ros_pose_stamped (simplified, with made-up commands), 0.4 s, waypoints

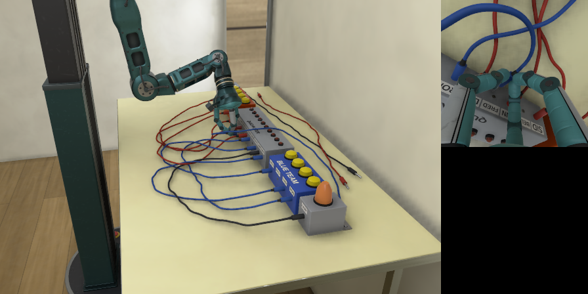R 397 -39 825, 6 1 -100, -16 99 0, 3, tips 0 -17 152, 5 3 150, -6 4 149. Base. Camera 123 -1321 1417, 17 88 -45, 98 -19 -1
pose: {position: {x: 0.3975, y: -0.0391, z: 0.8254}, orientation: {x: -0.078, y: 0.997, z: 0.001, w: 0.028}}
gripper: {position: 0.0034}
thumb: {thumb_x: 0.0000, thumb_y: -0.0172, thumb_z: 0.1524}
index: {index_x: 0.0050, index_y: 0.0029, index_z: 0.1500}
middle: {middle_x: -0.0062, middle_y: 0.0036, middle_z: 0.1493}
base: {forward: 0.0000, left: 0.0000, turn_left: 0.000}

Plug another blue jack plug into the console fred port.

pose: {position: {x: 0.3936, y: -0.0388, z: 0.8255}, orientation: {x: -0.109, y: 0.993, z: -0.005, w: 0.053}}
gripper: {position: 0.0284}
thumb: {thumb_x: 0.0000, thumb_y: 0.0135, thumb_z: 0.1334}
index: {index_x: -0.0241, index_y: -0.0142, index_z: 0.1219}
middle: {middle_x: 0.0221, middle_y: -0.0127, middle_z: 0.1224}
base: {forward: -0.0001, left: 0.0000, turn_left: 0.000}
